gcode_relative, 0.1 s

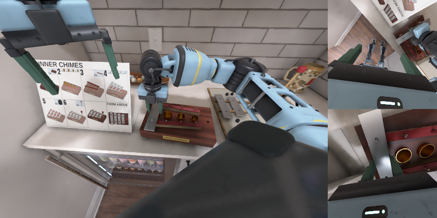R 485 -183 87, 0 0 -100, -65 -76 0, 42. L 432 -5 318, 0 0 -100, 0 -100 0, 110. Base. Camera 166 -41 439, 61 -36 -71, -51 -86 0

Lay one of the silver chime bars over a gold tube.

T1 G91 G1 X0.0 Y0.0 Z0.0 A0.0 B0.0 C0.0 S56.5
